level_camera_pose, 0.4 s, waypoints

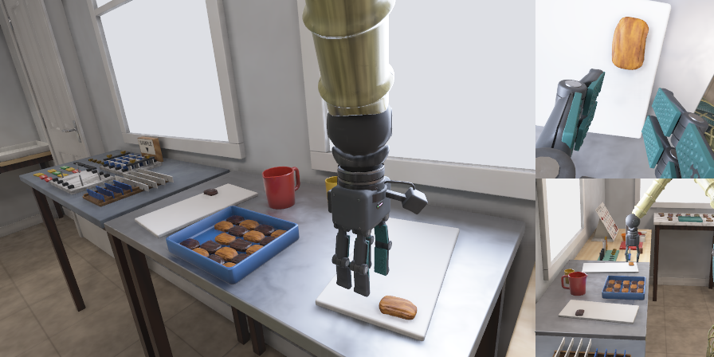R 110 321 453, -1 100 1, -69 0 -73, 50. Base. Camera 391, -4 32 95, 99 12 0
R528580363499600501431500427050 B500500500

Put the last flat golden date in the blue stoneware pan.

R537584356500600501431501428050
